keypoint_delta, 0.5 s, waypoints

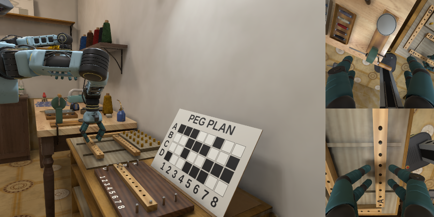R -324 316 1038, 0 100 0, -86 0 -50, 37, tips 19 -26 131, 19 27 131, -19 26 131, -19 -26 131. L -572 43 1338, 0 100 0, 84 0 -55, 112, tips 19 66 131, 19 -66 131, -19 -66 131, -19 66 131. Base. Camera 383, 1 15 99, 100 -4 0

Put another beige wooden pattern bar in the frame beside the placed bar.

R499535500503500501494500498t500500500i500499500m500500500r500500500 L500500500 B500500500
